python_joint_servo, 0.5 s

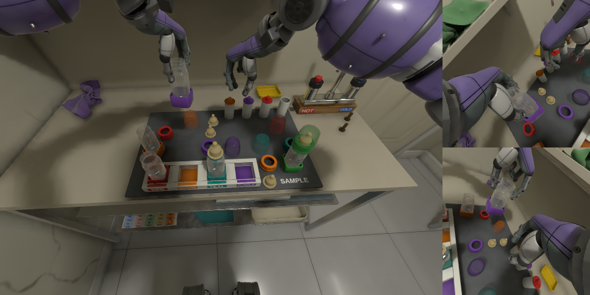R joints 110 40 -70 99 77 -70 16, 562 -71 231, -1 -1 -100, 74 67 -1, 26, tips 15 26 124, 24 67 125, 6 67 125, -10 40 66. L joints 134 38 -96 97 81 -67 40, 579 90 271, -4 5 -100, -93 37 5, 43, tips 15 -18 124, 24 -77 126, 6 -75 125, -10 -43 56. Torso joints 416. Base. Head -3 53. Camera 166 -4 488, 61 -3 -80, -5 -100 0
right.servo_j([1.914, 0.696, -1.230, 1.734, 1.336, -1.225, 0.286])
right.gripper.move(0.026)
right.move_thumb(0.015, 0.026, 0.124)
right.move_index(0.024, 0.067, 0.125)
right.move_middle(0.006, 0.067, 0.125)
right.move_ring(-0.010, 0.040, 0.066)
left.servo_j([2.337, 0.667, -1.670, 1.695, 1.407, -1.174, 0.704])
left.gripper.move(0.043)
left.move_thumb(0.015, -0.018, 0.124)
left.move_index(0.024, -0.077, 0.126)
left.move_middle(0.006, -0.075, 0.125)
left.move_ring(-0.010, -0.043, 0.056)
torso.move(0.416)
base.move(0.000, 0.000, 0.000)
head.move(-0.048, 0.920)

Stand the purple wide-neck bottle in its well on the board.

right.servo_j([1.861, 0.515, -1.240, 1.063, 1.460, -1.070, -0.259])
right.gripper.move(0.023)
right.move_thumb(0.015, 0.028, 0.124)
right.move_index(0.023, 0.066, 0.125)
right.move_middle(0.006, 0.066, 0.125)
right.move_ring(-0.010, 0.041, 0.066)
left.servo_j([2.436, 0.377, -1.678, 1.894, 1.388, -1.368, 1.266])
left.gripper.move(0.028)
left.move_thumb(0.016, -0.032, 0.122)
left.move_index(0.023, -0.069, 0.125)
left.move_middle(0.006, -0.067, 0.124)
left.move_ring(-0.010, -0.042, 0.056)
torso.move(0.414)
